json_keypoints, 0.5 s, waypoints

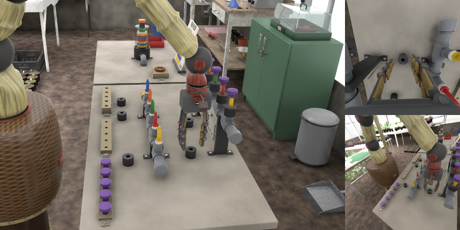R 645 -38 61, 0 0 -100, -98 -20 0, 52. Camera 505 -1079 697, 6 89 -46, 100 -5 4
{"arm": {"points": [645.7, -37.9, 181.0, 680.6, -30.6, 60.9, 610.0, -44.7, 61.1]}}

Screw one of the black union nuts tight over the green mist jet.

{"arm": {"points": [644.0, -36.6, 153.7, 678.8, -29.2, 33.6, 608.2, -43.4, 33.9]}}
